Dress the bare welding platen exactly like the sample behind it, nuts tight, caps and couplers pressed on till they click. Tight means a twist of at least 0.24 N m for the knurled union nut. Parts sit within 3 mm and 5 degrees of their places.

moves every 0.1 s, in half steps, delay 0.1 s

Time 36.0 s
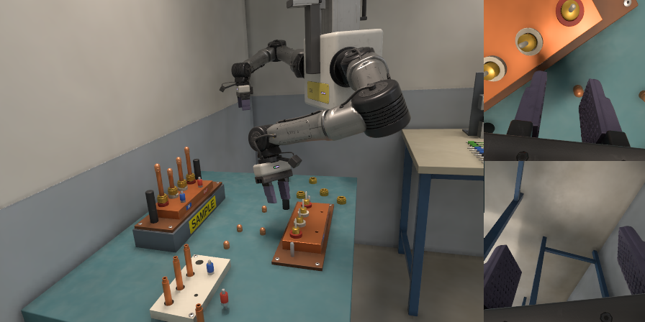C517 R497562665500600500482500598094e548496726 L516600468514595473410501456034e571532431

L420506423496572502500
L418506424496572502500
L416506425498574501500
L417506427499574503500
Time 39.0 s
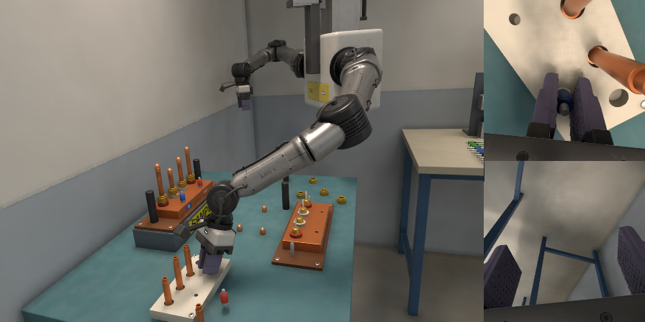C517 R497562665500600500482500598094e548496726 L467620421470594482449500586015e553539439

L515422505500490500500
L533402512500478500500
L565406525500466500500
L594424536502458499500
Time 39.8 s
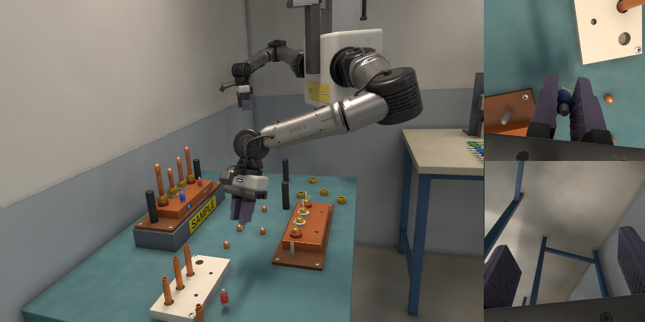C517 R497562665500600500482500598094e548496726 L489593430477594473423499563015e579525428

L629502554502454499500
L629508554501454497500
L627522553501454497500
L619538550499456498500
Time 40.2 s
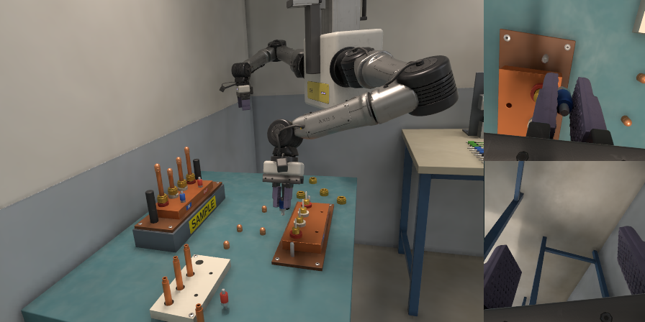C517 R497562665500600500482500598094e548496726 L519592443489594467405499531015e594521427

L593556539499464498500
L561566526502472499500
L532558515502484499500
L516540506
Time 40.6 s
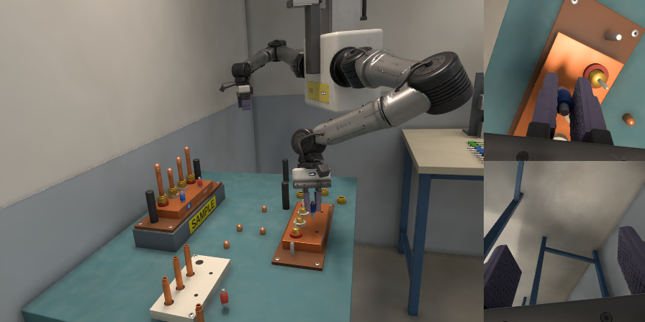C517 R497562665500600500482500598094e548496726 L538603452498594465400500505015e599521428

L505520502500498500500
L502508499
hold
hold
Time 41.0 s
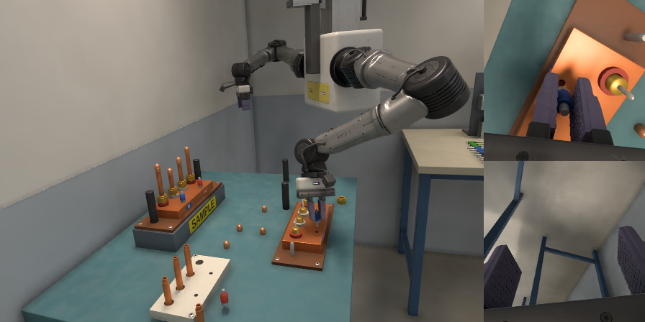C517 R497562665500600500482500598094e548496726 L540608453499594466400500502015e598523428

L500512500
L499524498
L499530498
L500528500
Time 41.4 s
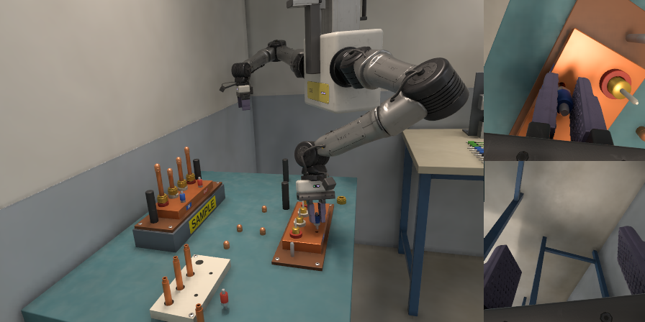C517 R497562665500600500482500598094e548496726 L540611452499594466400500502015e597524428

L500524500
L500520500e485504500
L500512500
hold
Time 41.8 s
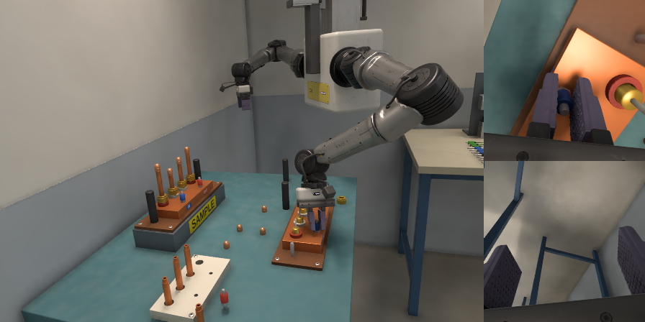C517 R497562665500600500482500598094e548496726 L540616452499594466400500502015e594526428

hold
L500504500
L500500500
L500498500
hold
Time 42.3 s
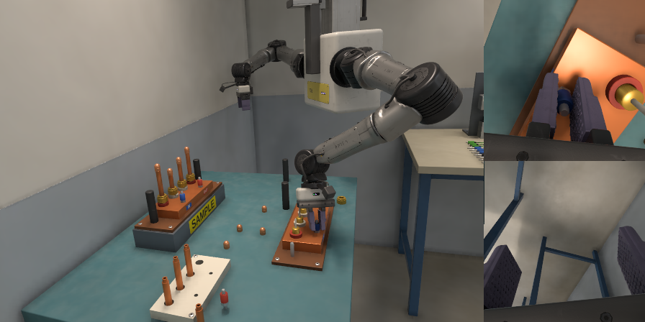C517 R497562665500600500482500598094e548496726 L540616452499594466400500502015e594526428

hold
L498498501500500500514
L498498501500500500511
hold
hold
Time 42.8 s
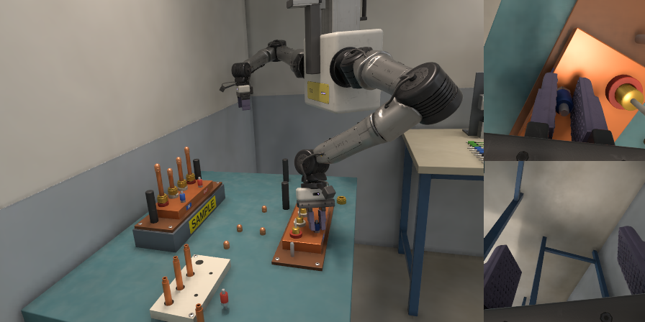C517 R497562665500600500482500598094e548496726 L540616452499594466400500502021e594526428

L502500499
hold
L502490499
L500468500
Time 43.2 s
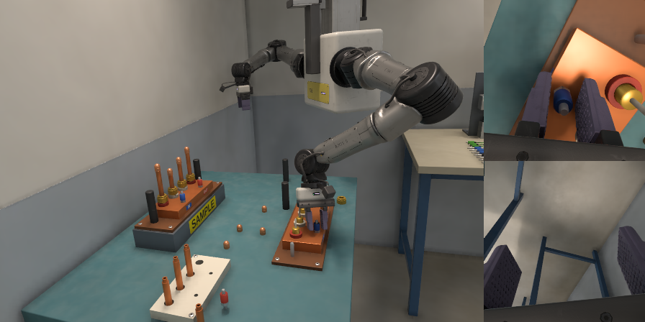C517 R497562665500600500482500598094e548496726 L540616452499594466400500502026e594525428

L491442493500500500507
L479418481500502500500
L454424459500506500500
L424450434500512500500
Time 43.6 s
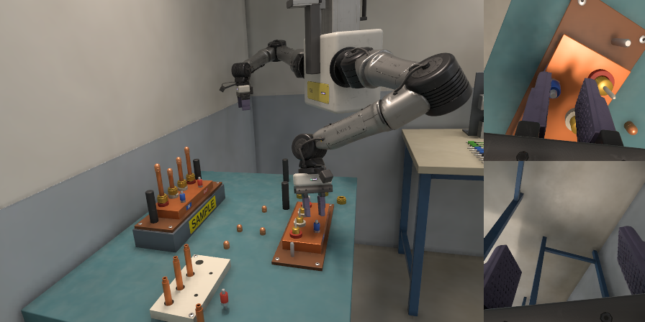C517 R497562665500600500482500598094e548496726 L538604451499594466400500502026e599521428

L404478417500514500500
L397496411500516500500
L396504409500516500500
L396506409498516501500
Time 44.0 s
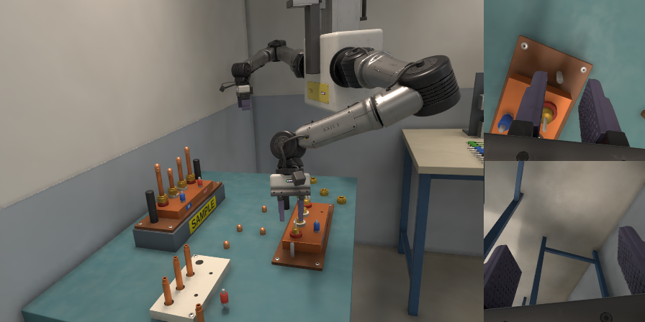C517 R497562665500600500482500598094e548496726 L518598432496594467401500513033e594522427

L394504410498514501500
L394506410498514501500e422516511
L397508411499516503500e411516516
L399512410498516501500
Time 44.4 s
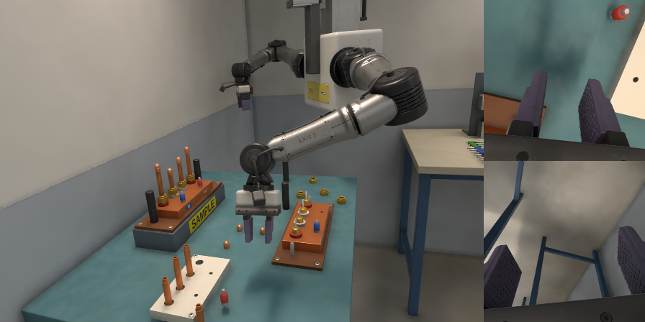C517 R497562665500600500482500598094e548496726 L496599412492594467403500524033e578526429

L410524421498514501500
L427540440498510501500
L452546459498508501500
L476544480
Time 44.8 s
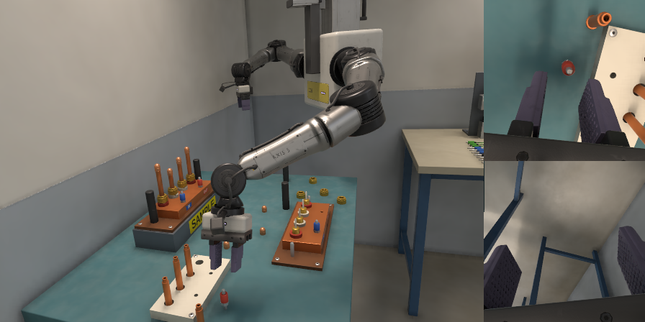C517 R497562665500600500482500598094e548496726 L479605397489594468405500532033e559532434

L492530492
L499516498
hold
hold
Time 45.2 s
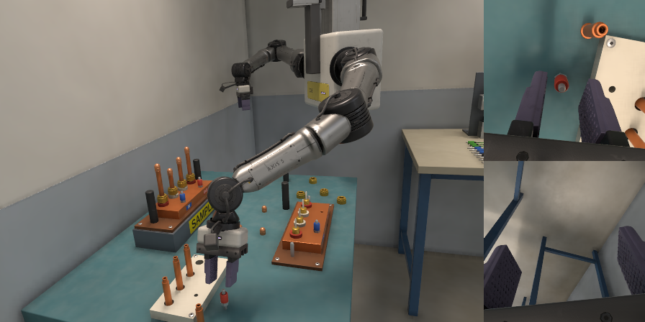C517 R497562665500600500482500598094e548496726 L478610395489594468406500533033e554536437

hold
L500524500
L500548500
L501556502
L500548500500500500467
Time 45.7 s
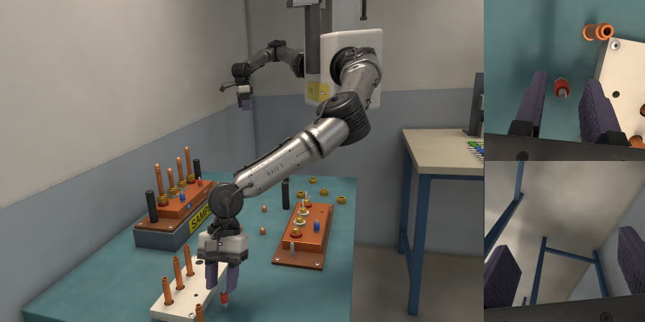C517 R497562665500600500482500598094e548496726 L478615395489594468406500533033e552539439

L499530498
L500510500
hold
hold
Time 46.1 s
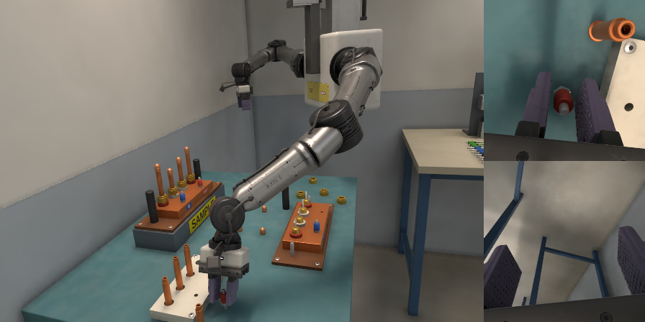C517 R497562665500600500482500598094e548496726 L478622395489594468406500533022e549543441

hold
L500496500
L503478501500498500500
L506454504500496500500
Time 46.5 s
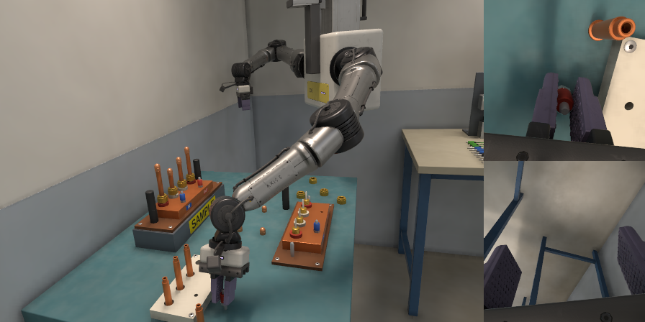C517 R497562665500600500482500598094e548496726 L478621395489594468406500533016e550542441

L519426518500486500500
L536410539500474500500e558438458
L560416564502464499500
L576434583502460499500
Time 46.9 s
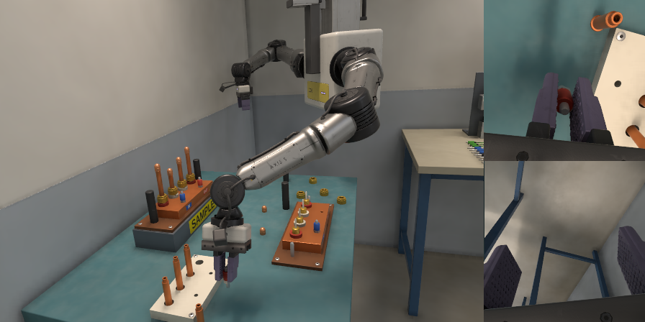C517 R497562665500600500482500598094e548496726 L481607400492594466403500524016e559533435

L586454596502458499500
L591472602502456499500
L594484604502454499500
L595492605501456497500
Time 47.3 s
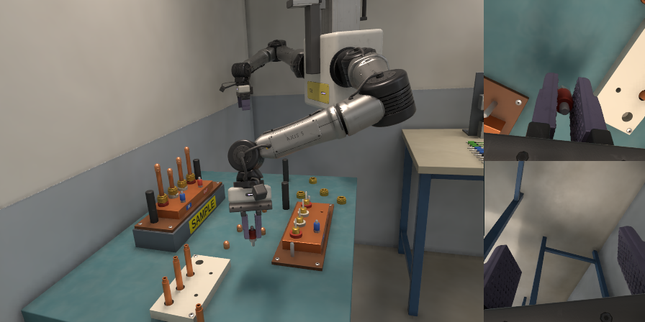C517 R497562665500600500482500598094e548496726 L498597419501594465400499494016e575526429

L593494606501456497500
L593494606501456497500
L594494608502456499500
L595496607502456499500
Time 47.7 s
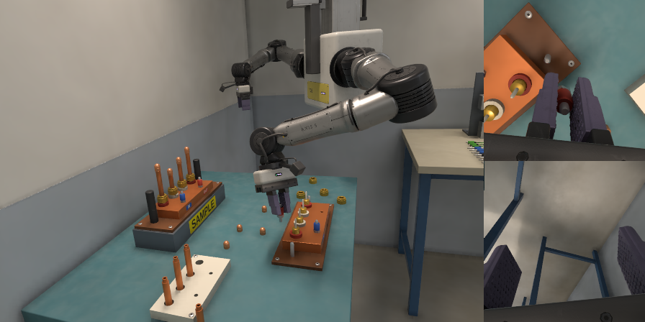C517 R497562665500600500482500598094e548496726 L515595439511594467406499467016e583525428

L595496607502454499500
L595500605501454497500e504498498
L592514604501456497500e492508501
L586528600502458499500
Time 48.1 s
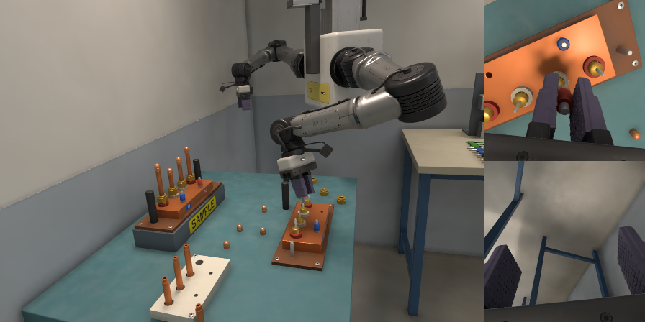C517 R497562665500600500482500598094e548496726 L537594464521594473424499435016e587524428

L569550581504466498500
L548562556502476499500
L523556529501488497500
L510542513502494499500
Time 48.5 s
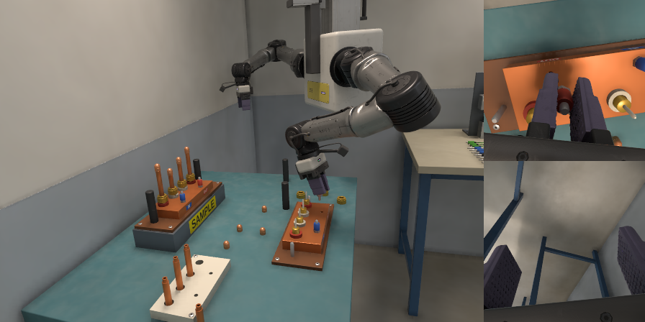C517 R497562665500600500482500598094e548496726 L551603481527594480442499419016e583530429

L502522504
L503508501500500500500
L500500500
hold
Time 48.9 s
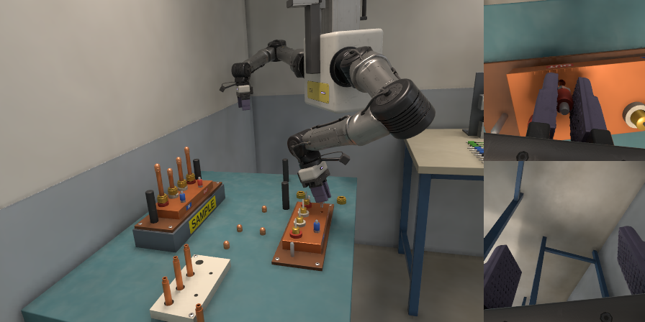C517 R497562665500600500482500598094e548496726 L552608483528594481444500417016e581533429

L499502498
L499512498
L500524500
L500528500
L500528500
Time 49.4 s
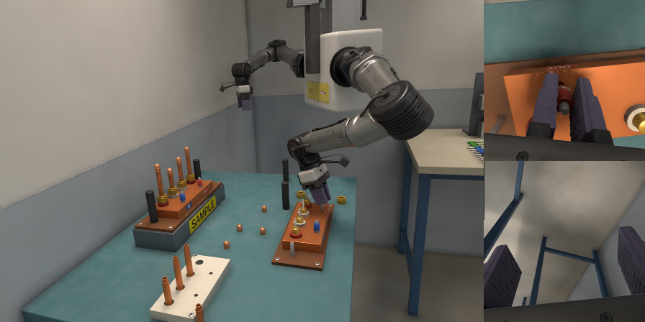C517 R497562665500600500482500598094e548496726 L552611483528594481444500417016e581534430

L500524500
L500520500
L500512500
hold
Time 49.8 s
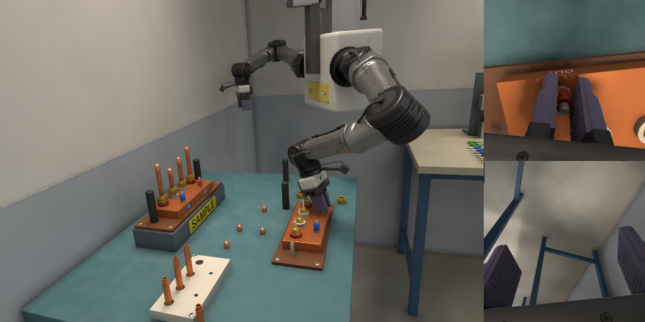C517 R497562665500600500482500598094e548496726 L552616483528594481443500418016e580537430

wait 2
L500504500
L500500500
L500498500
hold
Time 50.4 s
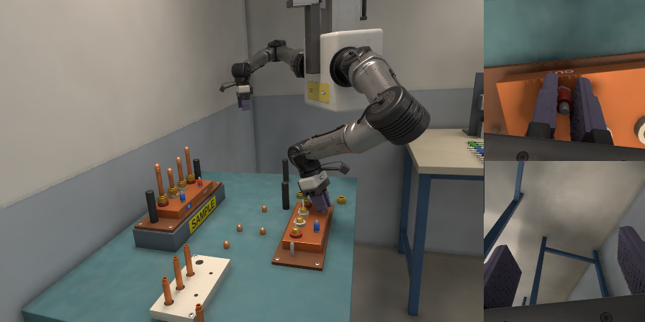C517 R497562665500600500482500598094e548496726 L552616483528594481443500418016e580537430

hold
L500498500500500500515
L500498500500500500511
hold
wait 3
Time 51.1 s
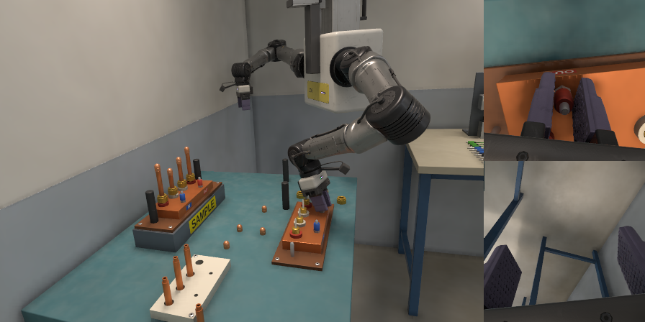C517 R497562665500600500482500598094e548496726 L552616483528594481443500418025e580537430

L499488498
L499468498
L493442494500494500505
L482420488499482498500
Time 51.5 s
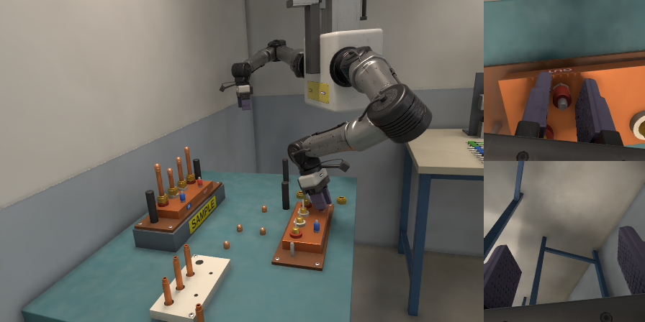C517 R497562665500600500482500598094e548496726 L552612482528594481444500417027e581535430

L466422475498464496500
L450446465498446494500
L441470458497434493500
L437484459499430494500
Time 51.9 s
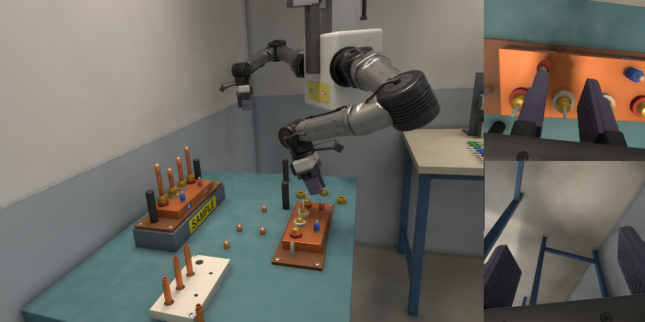C517 R497562665500600500482500598094e548496726 L545598478534593487465500406032e584528428

L438492461499432494500e485490500
L437494459499432494500
L437494459499432494500
L437496459501430493500
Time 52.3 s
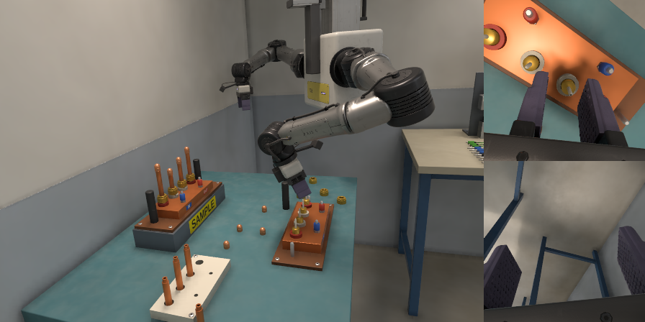C517 R497562665500600500482500598094e548496726 L532595469541591506515500401032e581526428

L437498459502430495500
L435498460505432496500
L435496460505432496500
L435496460505432496500
